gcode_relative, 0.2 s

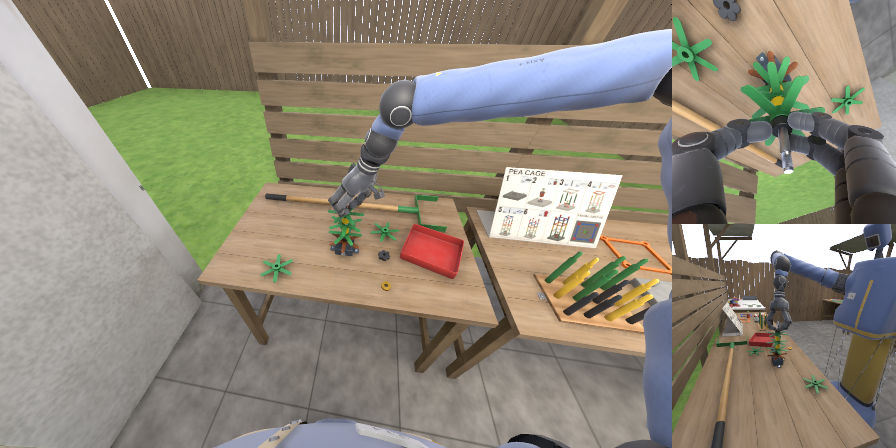R 720 -21 213, 15 30 -94, -65 75 14, 17, tips 0 -26 159, 15 14 161, -15 13 161. Base. Head 1 43. Camera 139 -3 689, 73 2 -69, 2 -100 0

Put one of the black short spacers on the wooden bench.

G91 G1 X0.0 Y0.0 Z0.0 A0.0 B0.0 C0.0 S0.7
M100 (thumb) 0.0 5.8 -1.9
M100 (index) 0.0 1.4 -1.5
M100 (middle) 0.0 -2.3 -1.5
